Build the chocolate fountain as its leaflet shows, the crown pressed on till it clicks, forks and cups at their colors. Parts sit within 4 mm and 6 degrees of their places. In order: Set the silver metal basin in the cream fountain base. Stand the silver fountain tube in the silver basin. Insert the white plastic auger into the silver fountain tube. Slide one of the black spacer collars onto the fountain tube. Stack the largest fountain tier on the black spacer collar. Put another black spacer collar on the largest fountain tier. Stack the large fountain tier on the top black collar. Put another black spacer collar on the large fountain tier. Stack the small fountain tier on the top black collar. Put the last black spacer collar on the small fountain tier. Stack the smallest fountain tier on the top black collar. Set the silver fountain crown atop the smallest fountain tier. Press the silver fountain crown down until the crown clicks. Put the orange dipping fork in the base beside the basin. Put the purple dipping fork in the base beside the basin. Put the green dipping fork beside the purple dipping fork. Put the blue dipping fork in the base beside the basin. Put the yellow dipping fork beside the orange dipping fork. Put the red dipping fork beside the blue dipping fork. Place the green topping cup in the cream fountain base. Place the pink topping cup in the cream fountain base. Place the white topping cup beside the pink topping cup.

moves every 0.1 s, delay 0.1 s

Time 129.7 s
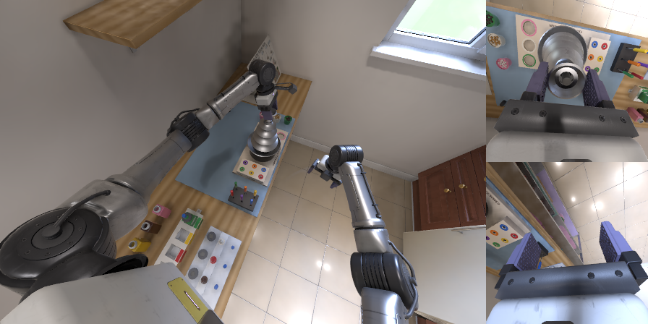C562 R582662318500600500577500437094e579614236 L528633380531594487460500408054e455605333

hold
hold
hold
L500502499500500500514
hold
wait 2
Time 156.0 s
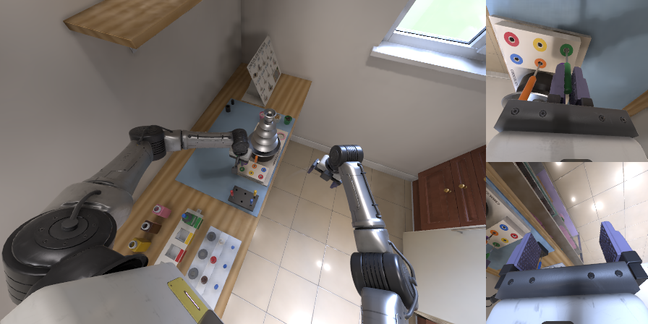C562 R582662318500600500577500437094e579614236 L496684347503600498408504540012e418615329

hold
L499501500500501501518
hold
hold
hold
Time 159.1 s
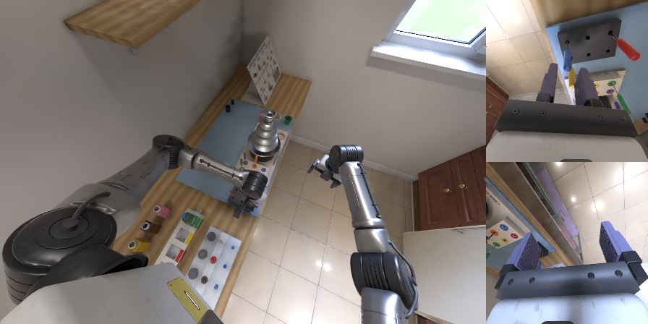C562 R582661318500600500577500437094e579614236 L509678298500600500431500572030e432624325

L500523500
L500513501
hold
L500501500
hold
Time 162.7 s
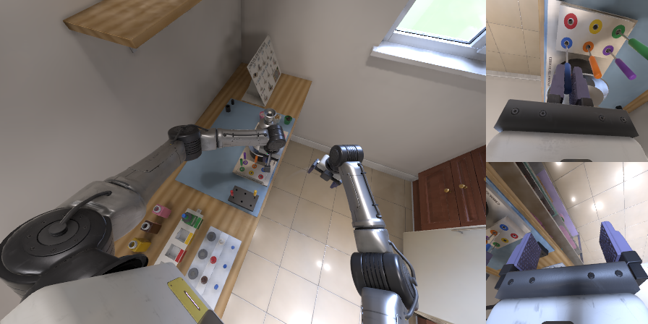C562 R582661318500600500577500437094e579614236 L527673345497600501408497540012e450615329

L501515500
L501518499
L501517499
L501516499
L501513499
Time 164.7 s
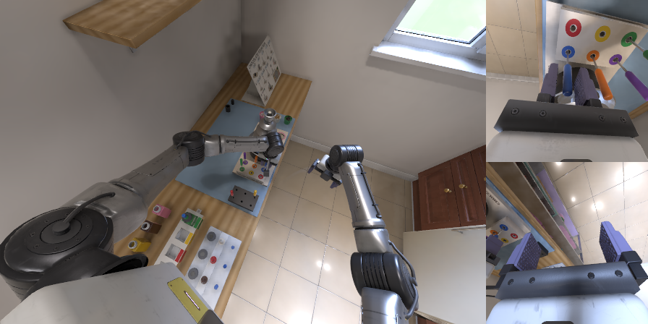C562 R582661318500600500577500437094e579614236 L528684345497600501408497540030e452619326

hold
L500493500
L500481500
L500473500e496487509
L500472500500501500500
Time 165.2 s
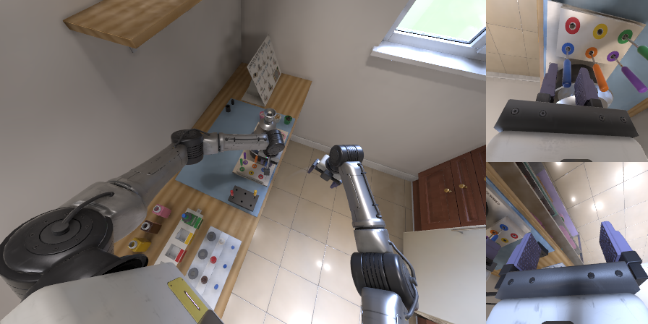C562 R582661318500600500577500437094e579614236 L528678345497600501408497540030e451618327

L498477496500502500500
L496482489500504500500
L492489481500506500500
L489495473499508499500
L485501464499511499500
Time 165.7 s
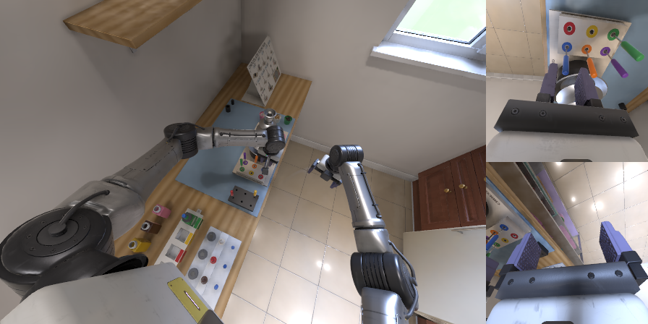C562 R582661318500600500577500437094e579614236 L526669339498600502412497547030e447613330

L482507457499513500500
L480512452499514500500
L481514452499514499500e483509495
L482514458499512499500e487507496
L486511467499510500500
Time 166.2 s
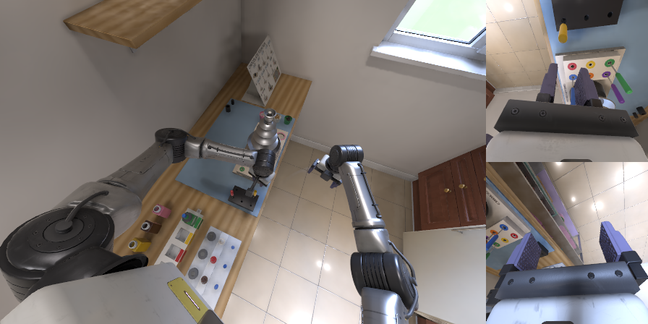C562 R582661318500600500577500437094e579614236 L516673315500600501425499567030e437618329

L492506479499507500500
L497503491
L499501499
hold
hold
L500512500
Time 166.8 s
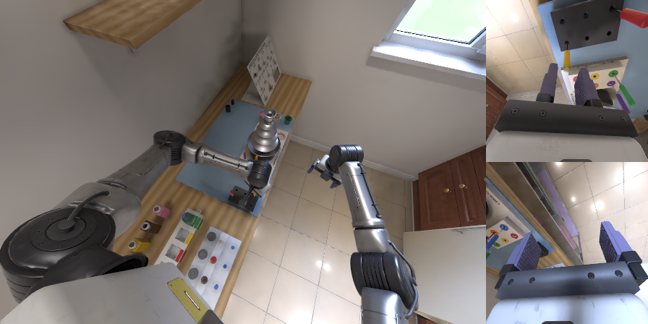C562 R582661318500600500577500437094e579614236 L513676308500600500431500572030e434620327

L500524501
L500528500
L500523500
L500513500
L500505500
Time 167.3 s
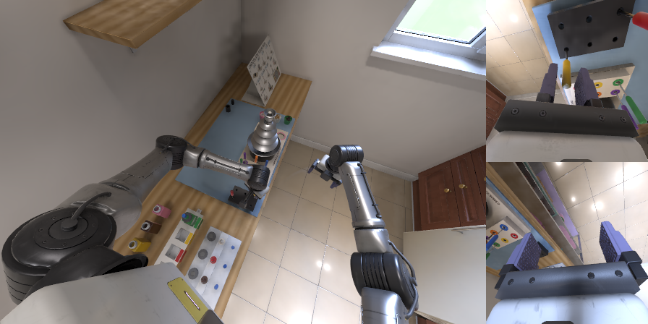C562 R582661318500600500577500437094e579614236 L513686308500600500431500572030e435624325

hold
hold
L500500500500500500470
hold
hold
hold
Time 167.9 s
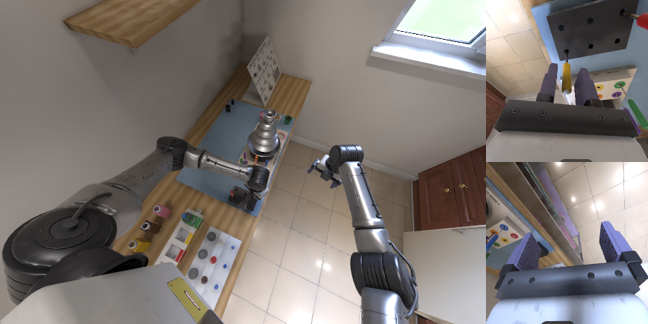C562 R582661318500600500577500437094e579614236 L513687308500600500431500572026e435624324

hold
hold
L500497500
L500487500
L500476500
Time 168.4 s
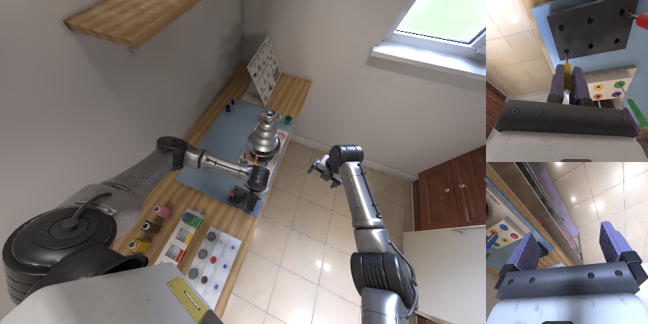C562 R582661318500600500577500437094e579614236 L513686308500600500431500572012e435624324

L500473502500499500500
L500476505500497500500
L499481512500495500500
L497486520499492499500
L496491533499489499500
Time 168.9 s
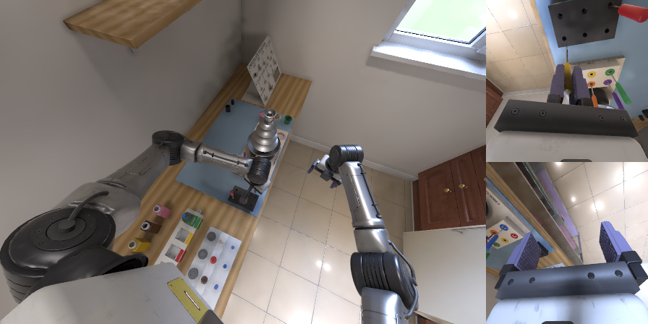C562 R582661318500600500577500437094e579614236 L512674312500600500427500568012e433620327

L495495543499486499500
L495498549500484499500e491489506
L494502549500484499500e493490505
L495503542500486499500
L497502531500490499500
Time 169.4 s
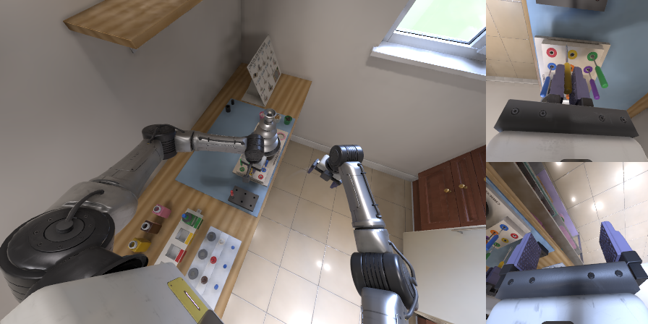C562 R582661318500600500577500436094e579614236 L509673335502600499411502546012e428615330

L499500516500495499500
L499500505
hold
hold
L500500500
hold
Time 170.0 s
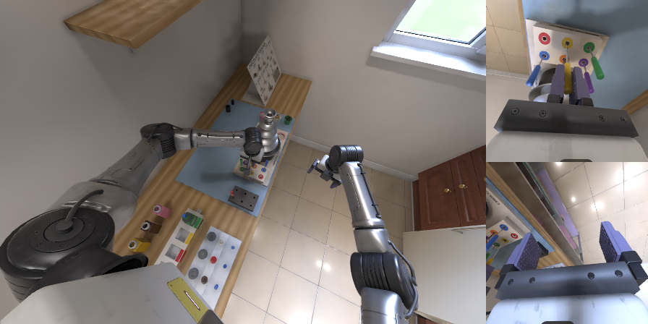C562 R582662318500600500577500437094e579614236 L509673341503600499409504540012e427614330

L500504500
L500511500
L500517500
L499518500
L499516500
L499514500
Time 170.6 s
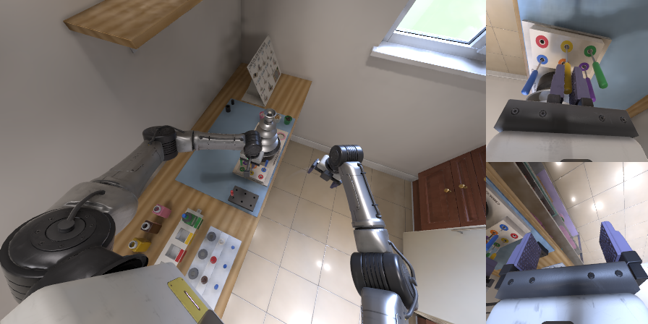C562 R582662318500600500577500437094e579614236 L509679341503600499409503540012e428616329

L499510500
L499505500
hold
hold
L499500500500499501518
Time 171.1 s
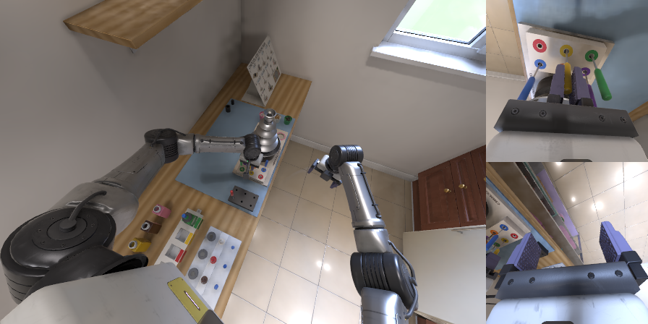C562 R582662318500600500577500437094e579614236 L509684341504600499409504540012e429618328

hold
hold
hold
L500500500
hold
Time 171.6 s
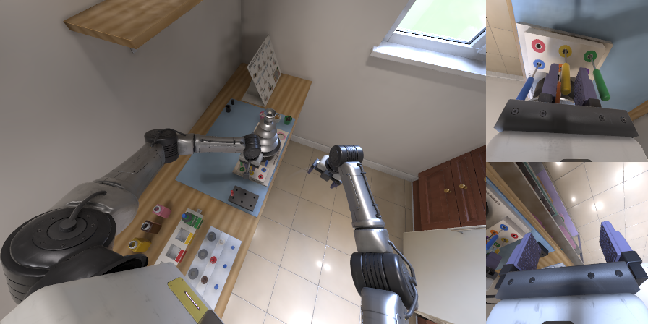C562 R582662318500600500577500437094e579614236 L508684341503600499408503540030e429618328

L501493500
L500481500
L500473501500501500500
L499472500
L497476496500502500500
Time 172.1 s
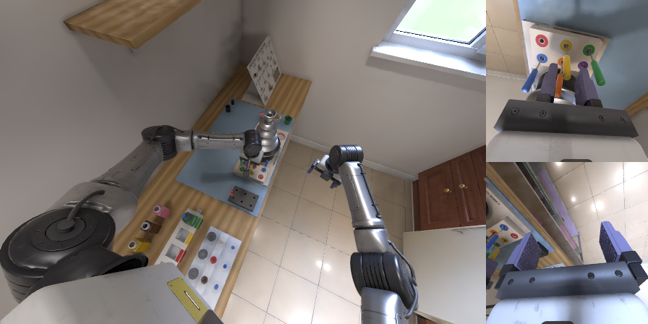C562 R582662318500600500577500437094e579614236 L508676341503600499409503540030e428616329

L493483490500504500500
L488490482500506501500e487493503
L483496475500508501500
L478502468501511501500
L473509461501513501500
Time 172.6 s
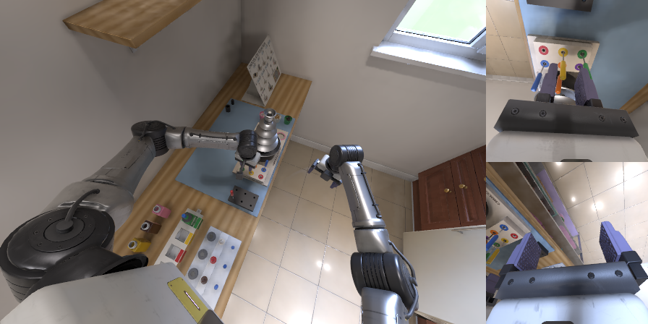C562 R582661318500600500577500437094e579614236 L502668332502600499413502550030e421612331

L471513457500514501500
L470515458500514501500
L474513463500512501500
L479509470500510501500
L487504481500506500500
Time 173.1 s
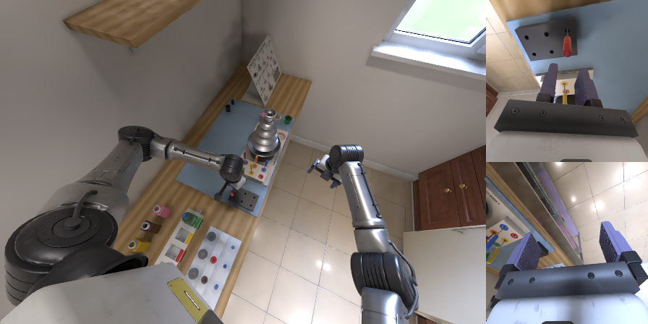C562 R582661318500600500577500437094e579614236 L488675311500600500428500569030e410614327

L494501492
L499500499
hold
hold
L500500500
L500502500
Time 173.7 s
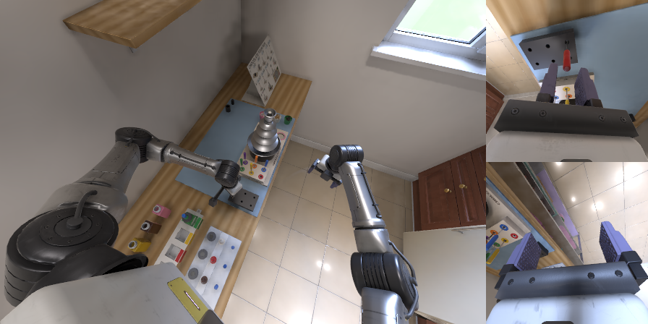C562 R582661318500600500577500437094e579614236 L485676308500600500430500572030e407614326

L500513500e503502499
L500524500
L500527500
L500523499
L500514499
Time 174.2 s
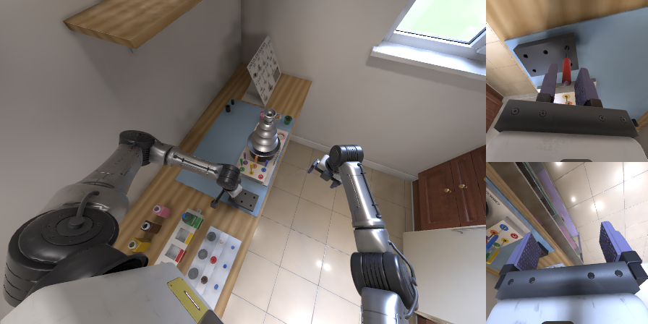C562 R582662318500600500577500437094e579614236 L485685308500600500430500572030e408617325

hold
hold
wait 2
L500500500500501501470
hold
L500500500500500500500
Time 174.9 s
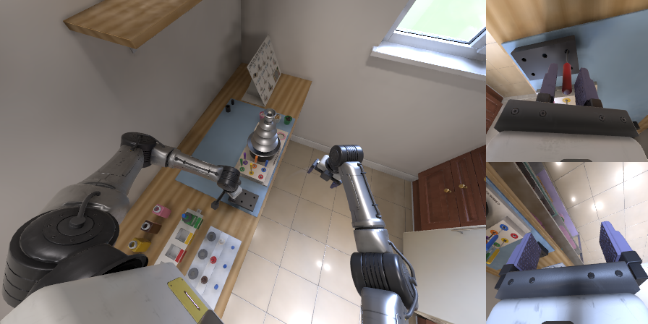C562 R582661318500600500577500437094e579614236 L485688308500600500431500572030e409618324

hold
hold
hold
L500498500
L500487500
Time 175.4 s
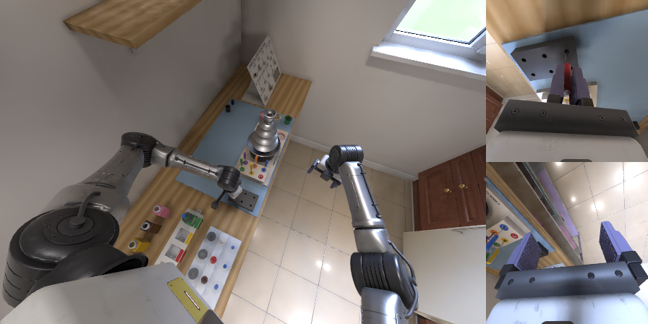C562 R582661318500600500577500437094e579614236 L485688308500600500431500572012e409618324

L501476501
L502473502500499500500
L504476504500498500500
L511481507500496500500
L518485513500494501500
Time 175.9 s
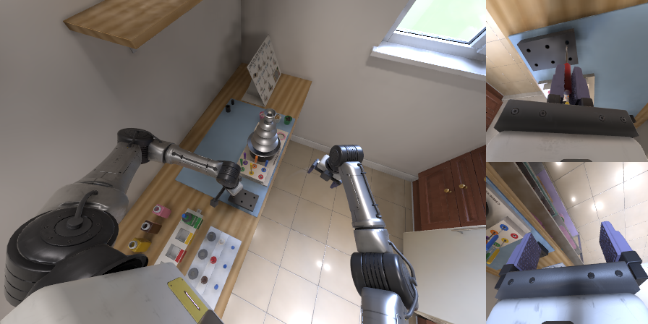C562 R582661318500600500577500437094e579614236 L486677308500600500430500571012e408615326

L529489520500492501500
L537493527501489501500e533501507
L542497530501488501500
L544500531501488501500
L544503531501488500500
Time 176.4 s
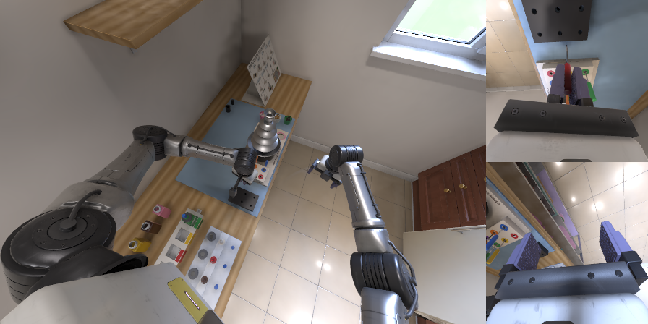C562 R582662318500600500577500437094e579614236 L502672320498600500419498558012e423615329

L542504530501488500500
L534503525501489500500
L525502518501492500500
L513501510501496500500
hold
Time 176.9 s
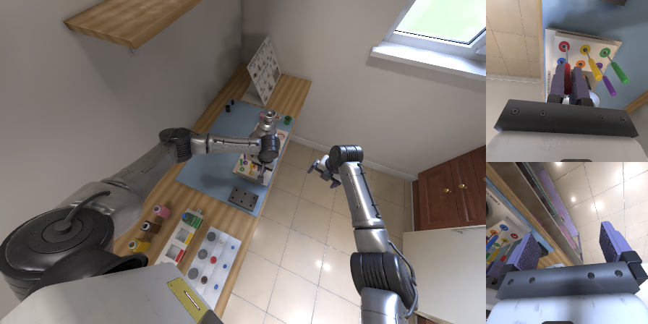C562 R582662318500600500577500437094e579614236 L522673334497600501409497541012e442617328

L500500501
hold
L500502500
L500508500
L500515500
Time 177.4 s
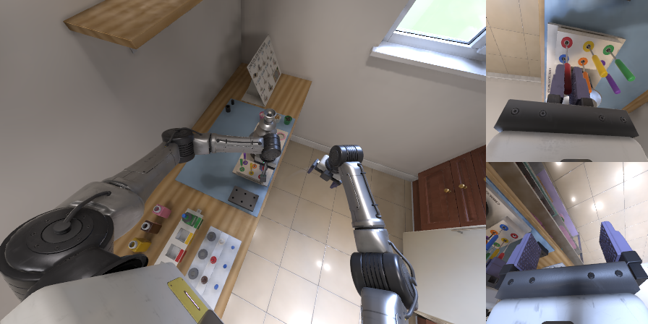C562 R582662318500600500577500437094e579614236 L523674335497600501408497540012e443617328

L500517499
L501517499
L501515500
L501513500e503502499
L500507500
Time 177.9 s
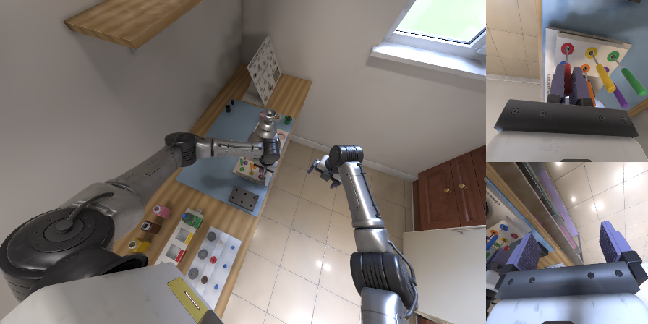C562 R582662318500600500577500437094e579614236 L523682335497600501408497540012e445621326

L500502500
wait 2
L500501500500500500540
L500501500500500500540
L500501500500500500540
L500501500500500500540
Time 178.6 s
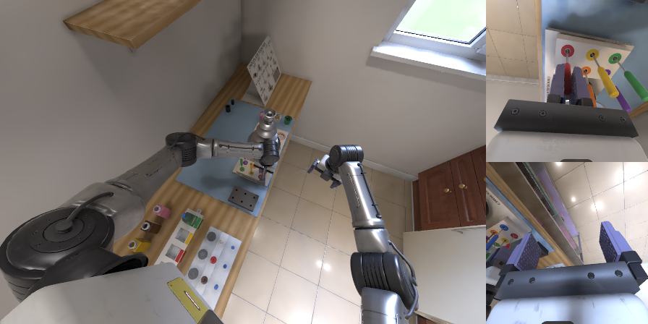C562 R582661318500600500577500437094e579614236 L523684335497600501408497540012e445620326

L500500500500500500540
L500499500500500500540
L500500500500500500533
hold
hold
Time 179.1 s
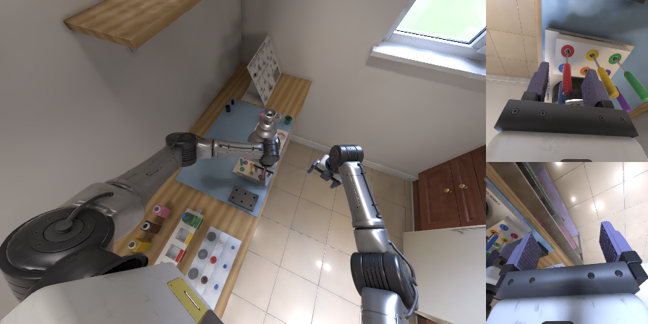C562 R582661318500600500577500437094e579614236 L523684335497600501409497540057e445620326

hold
hold
hold
L500493500
L500482500
L501474501
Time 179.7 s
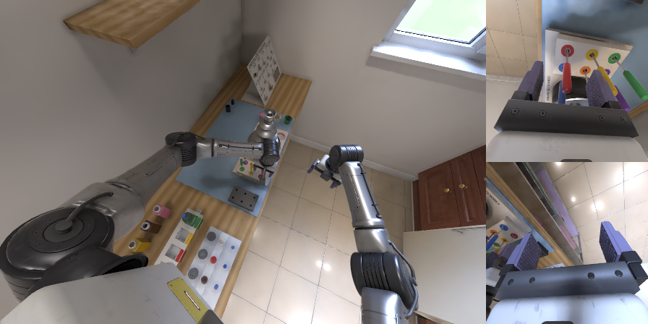C562 R582661318500600500577500437094e579614236 L523682335497600501409497540068e445620326

L501472501
L504471501
L510471504
L519469507500500499500
L527465510499500499500
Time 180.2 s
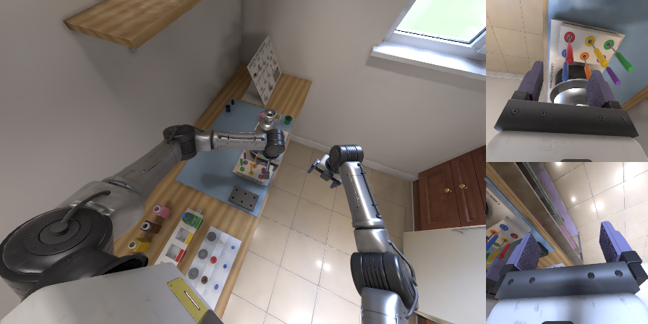C562 R582661318500600500577500437094e579614236 L526666336497600501408497540068e445615330

L531464513499500499500
L534465513
L532471512500500499500e531480500
L527479510
L516488507500500499500
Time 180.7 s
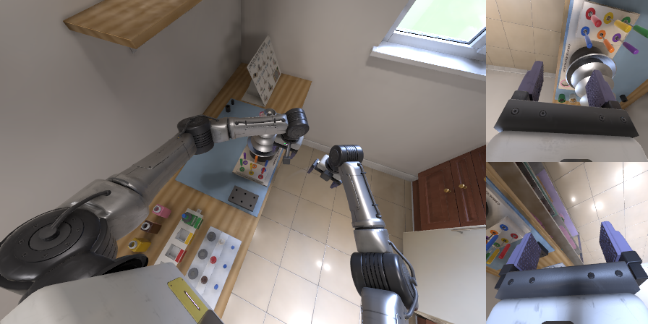C562 R582661318500600500577500436094e579614236 L543649343499600500408499540068e461606331

L507496502
hold
hold
hold
B503501500
B509503500
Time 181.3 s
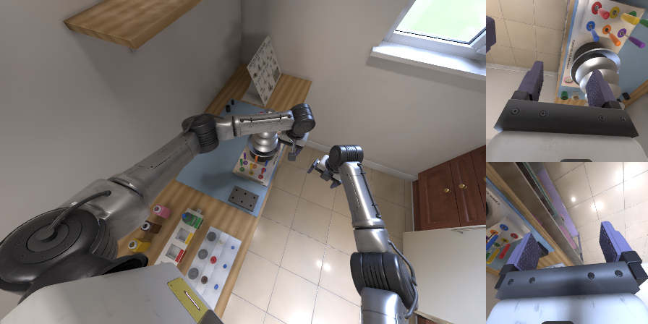C562 R582662318500600500577500437094e579614236 L546647344500600500408500540068e465604330

B518505500
B527507500
B536510499
B544513499
B551515499
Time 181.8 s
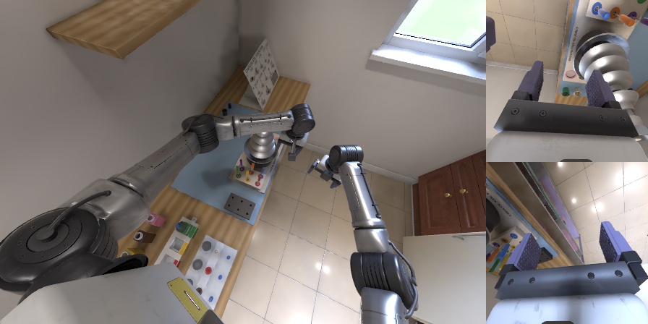C562 R590661321500600500577500436094e585613238 L553646347500600500409500541068e472602332

B556516499
B561517499
B565518499
B566519499
B566520499
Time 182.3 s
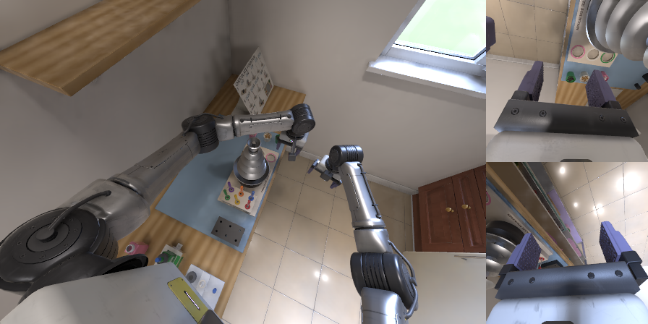C562 R585662320500600500576500435094e579615235 L549647346500600500409500542068e467604331

B566519499
B564518499
B560518499
B555516499
B550514499
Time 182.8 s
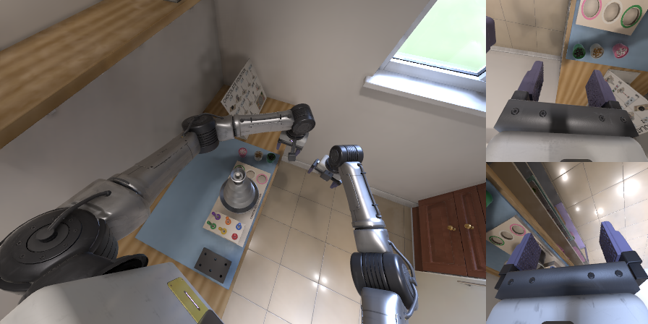C562 R587658315500600500577500436094e582611230 L551643341500600500409500541068e469600325

B543513499
B535511500
B526508500
B517505500
B508502500
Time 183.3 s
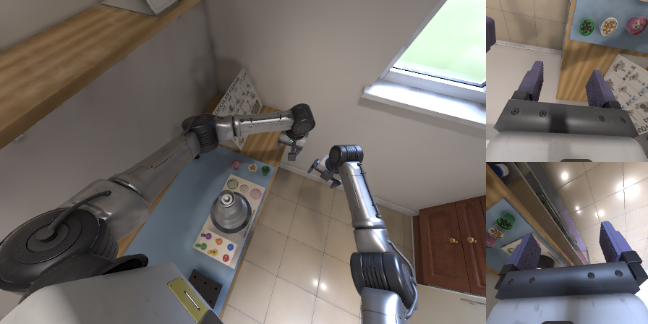C562 R586662317500600500577500436094e582614234 L550647343500600500408500540068e469604329

hold
hold
hold
hold
L496509500500504500500
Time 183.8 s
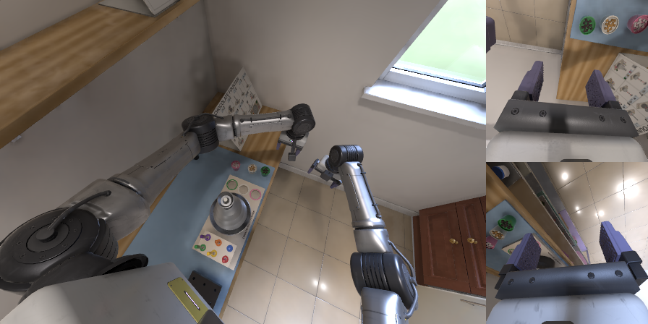C563 R583660311500600500576500436094e579613229 L547645338500600500409500541068e467602325

L492520501500509500500
L489530501500513500500
L489536501500515500500
L488540501500516500500
L489541500500517500500
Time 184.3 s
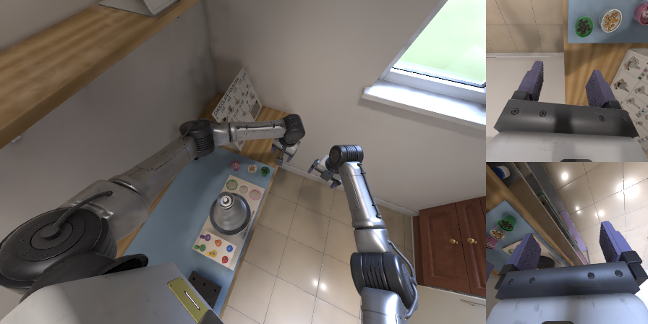C563 R583660311500600500576500436094e579613229 L543659338500600500419500559068e463607324

L489541501500518500500
L489541501500517500500
L488540501500517499500
L488540500500517499500e496511495
L488539501500517500500
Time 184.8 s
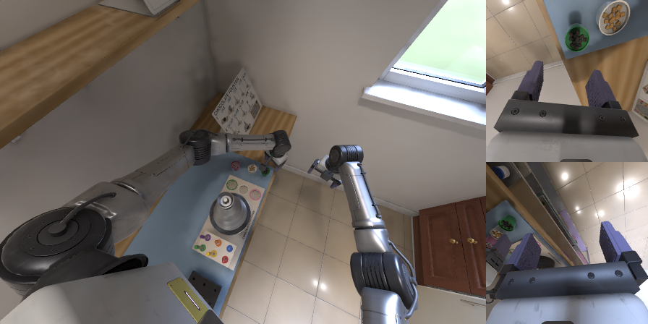C563 R583660311500600500576500436094e579613229 L536681338500600500443500582068e459615321

L488536501500516500500
L489530501500513500500
L491521501500509500500
L495511500
L498503500500501500500
